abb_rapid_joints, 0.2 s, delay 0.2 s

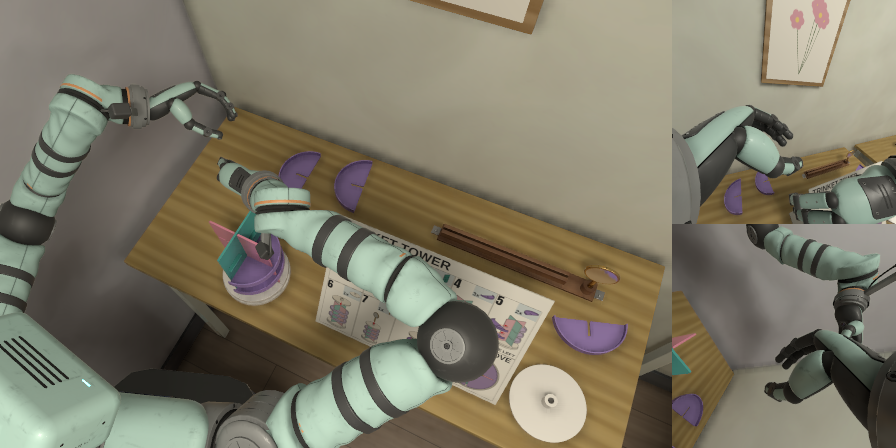R joints 128 87 -104 128 90 -31 16, 450 -119 473, 58 5 -81, 33 90 29, 30, tips 12 18 104, 20 61 106, 5 61 105. L joints 86 23 -25 83 99 -83 89, 493 -93 564, -26 -78 -56, -93 36 -7, 26, tips 13 -20 104, 20 -59 105, 5 -59 105. Torso joints 319. Base. Camera -2 -370 1222, 44 10 -89, 11 -99 -6
T_ROB_R: MoveAbsJ [127.8,86.7,-103.6,128.3,90.4,-31.1,16.3], vmax, fine, tool0;
T_ROB_R: g_MoveTo 30.1;
T_ROB_R: Set_thumb [12.2,18.0,104.0];
T_ROB_R: Set_index [20.0,60.5,105.6];
T_ROB_R: Set_middle [5.1,60.8,105.1];
T_ROB_L: MoveAbsJ [86.0,23.3,-25.2,83.4,98.6,-83.1,89.0], vmax, fine, tool0;
T_ROB_L: g_MoveTo 26.3;
T_ROB_L: Set_thumb [12.7,-19.8,104.3];
T_ROB_L: Set_index [20.1,-58.9,105.4];
T_ROB_L: Set_middle [5.5,-58.6,105.4];
Set_torso [319.4];
Set_base [0.0,0.0,0.0];

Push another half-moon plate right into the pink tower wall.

T_ROB_R: MoveAbsJ [128.9,85.3,-103.1,129.2,88.4,-32.7,20.7], vmax, fine, tool0;
T_ROB_R: Set_thumb [12.3,17.9,104.1];
T_ROB_R: Set_index [20.2,60.7,105.5];
T_ROB_R: Set_middle [5.0,60.7,104.7];
T_ROB_L: MoveAbsJ [84.9,25.0,-24.5,86.2,99.5,-83.6,90.0], vmax, fine, tool0;
T_ROB_L: g_MoveTo 26.5;
T_ROB_L: Set_thumb [12.7,-19.4,104.3];
T_ROB_L: Set_index [20.1,-59.1,105.3];
Set_base [17.3,-65.7,-8.6];
